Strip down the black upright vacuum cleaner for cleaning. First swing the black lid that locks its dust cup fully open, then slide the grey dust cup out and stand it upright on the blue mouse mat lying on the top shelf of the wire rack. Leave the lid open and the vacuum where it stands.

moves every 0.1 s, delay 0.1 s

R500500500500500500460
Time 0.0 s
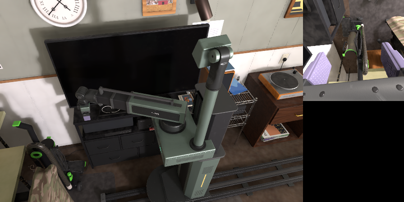C545 R391771493493600504523506403094e419723485

R501500502500496500460
R503500506500489501460
R506500511501481502500
R508499514502474503460
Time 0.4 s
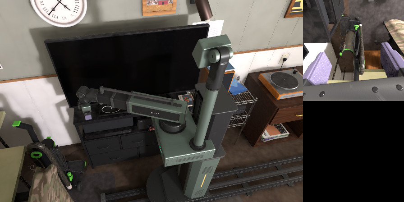C545 R392771496491599504539507408077e421723488

R509499515502471503460
R509499516502471503463
R509499515503470503500
R510499515504470503500
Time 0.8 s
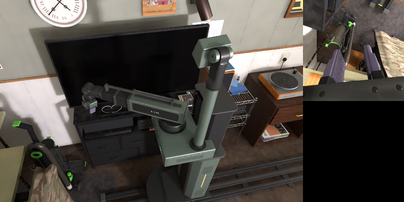C545 R396771503485599501575513435026e427723494

R510499515505471503500
R510499515505471504500
R510499514506471504500
R511499514507471504500
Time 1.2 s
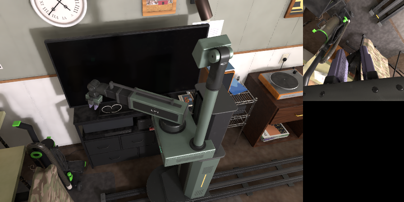C545 R401770509478598501595521476026e434723499

R511499514507471503500
R511498514507471503500
R511498514508472504500
R511498514509472504500
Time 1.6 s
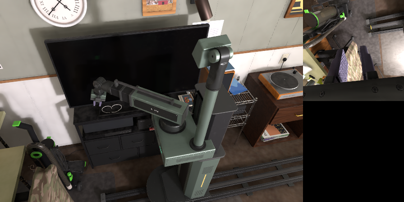C545 R406770516472596500594527521026e441723504

R511498514510472504500
R511497513510472503500
R512497513511472503500
R512498513511472504500
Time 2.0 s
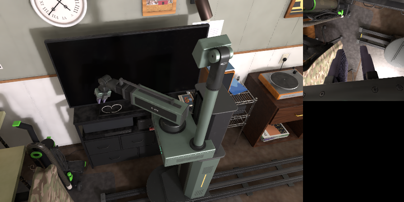C545 R411768522466594502574525563026e448722508

R512498512512473503500
R512498512513473503500
R512497512513473503500
R512497513513474503500
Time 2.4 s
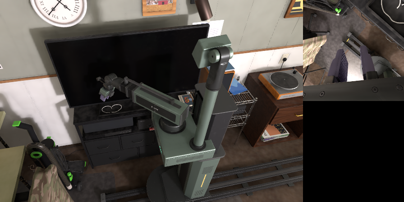C545 R416767527460592504539514591026e455723511

R511497511512477502500
R509498507510483501500
R505499504506490501500
hold
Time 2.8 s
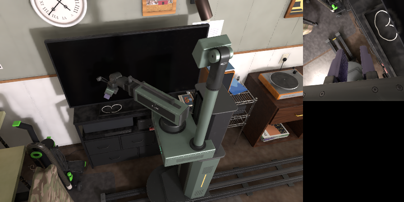C545 R420766531456590505513501599026e460723513

hold
R500500500
B503500500
B509500500
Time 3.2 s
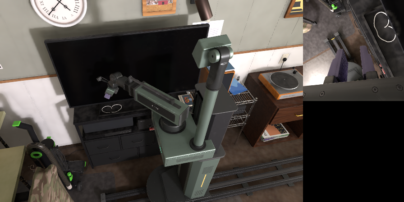C545 R420766531456590505513500599026e460723513

B519500500
B529500500
B538500500
B545500500
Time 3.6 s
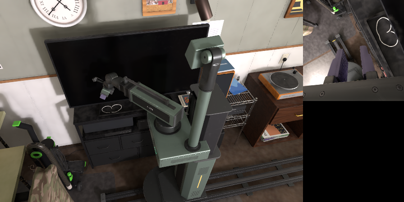C545 R408766529456590505513500599026e448723510

B552500500
B557501500
B562501500
B565500500
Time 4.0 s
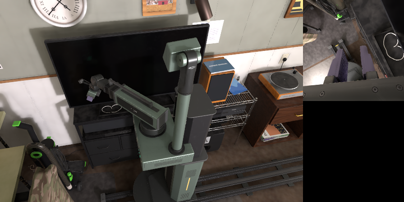C545 R384766523456590505513500599026e424723505

B567500500
B568500501
B567500501
B564500500
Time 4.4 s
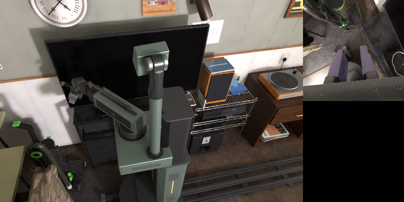C545 R354766517456590505513500599026e395723499

B561500500
B556501500
B550501500
B543499500
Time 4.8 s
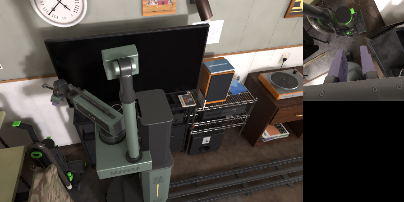C545 R329766511457590505513500599026e370723493

B536499500
B527501500
B518501500
B508500500
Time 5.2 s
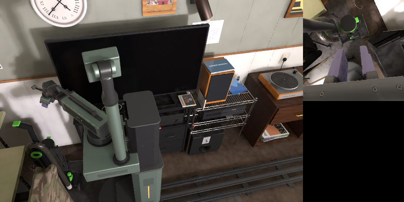C545 R317766509457590505513500599026e358723491

hold
hold
hold
hold
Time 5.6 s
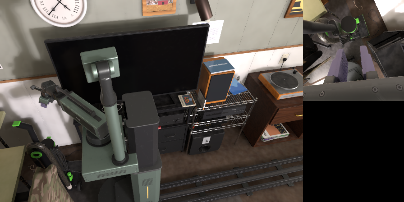C545 R317766509456590505513500599026e357723491

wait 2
R500501500
R500504500e500504500
R500508500e500508500
R500512500e500512500
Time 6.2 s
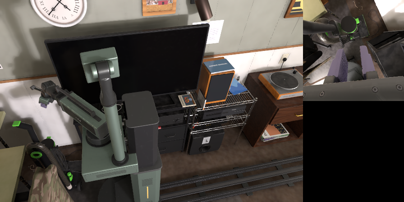C545 R317768509456590505513500599026e357724491

R500516500e500516500
R500520500e500519500
R500523500e499521500
R500526500e498522500
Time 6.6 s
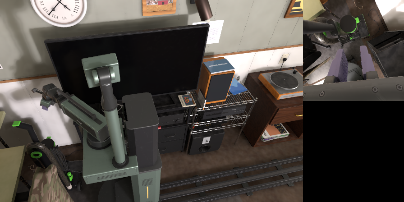C545 R317775509456590505513500599026e357733491

R500529500e497521501
R500528500e498521501
R500526500e500522500
R500527500e500521500
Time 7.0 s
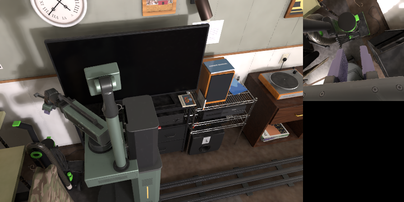C545 R317786509458591505513500599026e357743491

R500527500e499522500
R500528500e499521500
R500528500e499521500
R500527500e499521500
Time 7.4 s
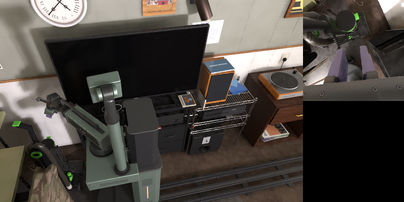C545 R317796509458591505513500599026e356753491

R500527500e500521500
R500526500e500521500
R500526500e500521500
R500527500e500522500
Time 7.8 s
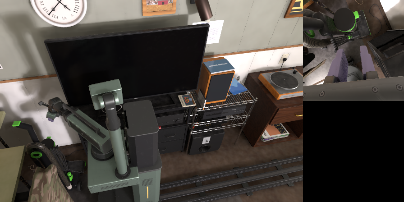C545 R317806509458590505513500599026e357763491

R500527500e499522500
R500527500e499521500
R500527500e500521500
R500526500e500521500
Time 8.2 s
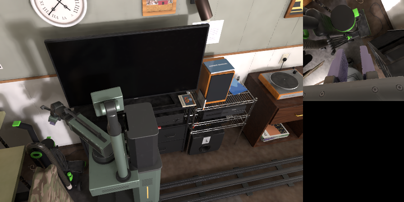C545 R317816509458591505513500599026e357773491

R500527500e499521500
R500527500e499521500
R500527500e499522500
R500527500e500522500
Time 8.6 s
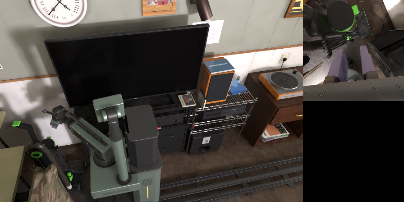C545 R317826509458591505513500599026e357783491

R500526500e500521500
R500527500e500521500
R500527500e499522500
R500526500e500521500
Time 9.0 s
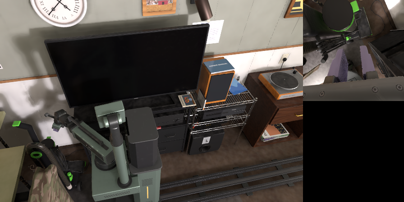C545 R317836509458591505513500599026e357793491

R500525500e500521500
R500523500e501522500
R500519500e502520500
R500514500e501514500
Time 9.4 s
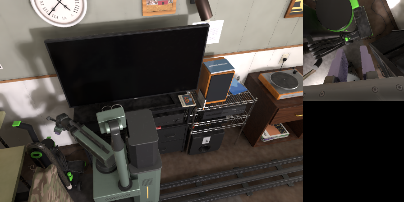C545 R317845509457590505513500599026e357802491

R500508500e500508500
R500503500e500503500
hold
hold
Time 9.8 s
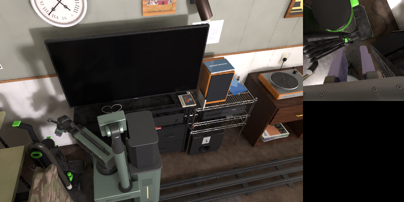C545 R317848509456590505513500599026e357805491

R500501500
R500504500e500504500
R500510500e500510500
R500517500e500517500
R500523500e499521500
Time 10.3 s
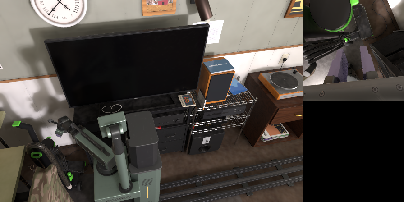C545 R317853509456590505513500599026e357809491

R500528500e497522501
R500529500e497522501
R500527500e499522500
R500527500e500521500
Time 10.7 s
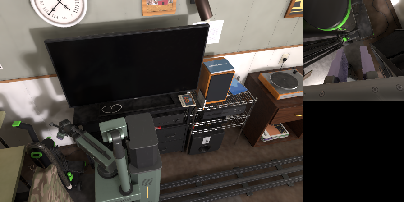C545 R317863509458591505513500599026e357819491

R500527500e500521500
R500527500e499521500
R500527500e500521500
R500526500e500521500
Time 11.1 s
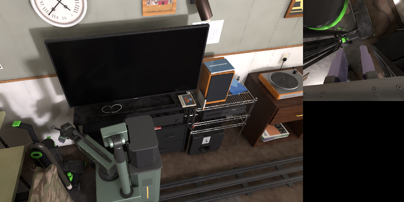C545 R317873509458591505513500599026e357829491

R500526500e500521500
R500524500e501521500
R500520500e502521500
R500512500e502513500
